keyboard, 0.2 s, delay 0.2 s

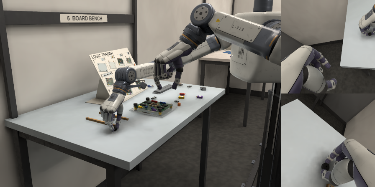R -108 416 988, 0 100 0, -54 0 -84, 5, tips 15 32 124, 16 61 125, 7 44 70, -10 41 61, -21 40 56. L 81 191 784, 0 100 0, 100 0 3, 16, tips 15 -25 124, 15 -69 126, 6 -43 74, -10 -40 66, -21 -39 60. Base. Camera 433, 0 27 96, 100 0 0

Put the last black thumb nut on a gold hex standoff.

R> r3 x5 middle 0 0 -2 ring 0 1 -1 little 0 1 -1 L> x1
